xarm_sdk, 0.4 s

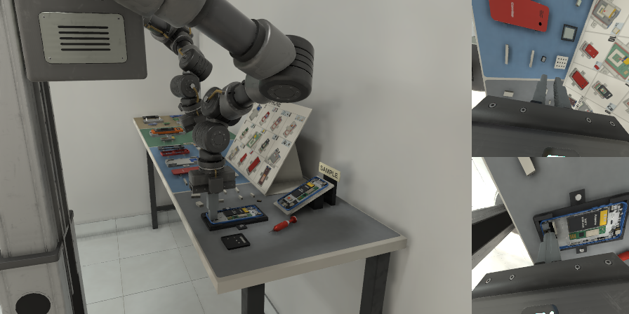R 282 39 25, 0 0 -100, 100 6 0, 0. L 338 348 133, 34 5 -94, 94 6 34, 15. Base. Camera 105 -773 430, 27 92 -29, 96 -28 0
right.set_servo_cartesian([282.3, 39.4, 25.1, 180.0, 0.1, 93.5])
right.set_gripper_position(0)
left.set_servo_cartesian([338.1, 347.9, 133.3, 159.9, -1.7, 94.1])
left.set_gripper_position(115)
base.move(0.0, 0.0, 0.0)

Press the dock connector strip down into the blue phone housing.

right.set_servo_cartesian([281.7, 39.5, 34.1, 180.0, 0.2, 93.5])
right.set_gripper_position(309)
left.set_servo_cartesian([338.4, 348.1, 133.3, 159.9, -1.7, 94.1])
